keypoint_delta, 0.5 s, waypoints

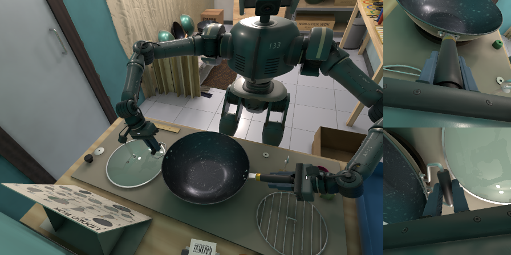R -217 642 555, 31 94 -13, -87 34 36, 17. L 215 644 377, -84 42 36, 39 -2 92, 31. Base. Camera 748, -7 69 72, 100 10 0

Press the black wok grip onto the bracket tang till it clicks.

R499499501497501500506499497 L502500500507499515494500483 B500500500
